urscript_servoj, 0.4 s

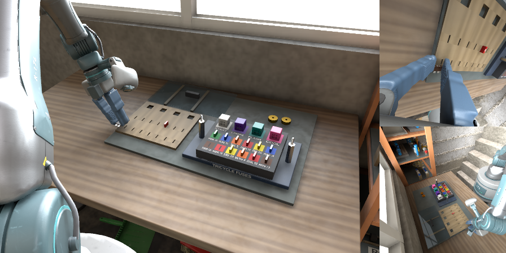R joints -36 47 89 -21 59 -130, 527 268 39, 0 -38 -93, -1 -93 38, 16. Torso joints 144. Base. Camera -29 -254 559, 71 37 -60, 44 -90 -4
servoj([-0.6299, 0.8273, 1.5558, -0.3642, 1.0254, -2.2718])
rq_move(209)
set_torso([0.144])
set_base([0.000, 0.000, 0.0000])

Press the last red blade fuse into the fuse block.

servoj([-0.6303, 0.8045, 1.5570, -0.3598, 1.0463, -2.2801])
rq_move(216)
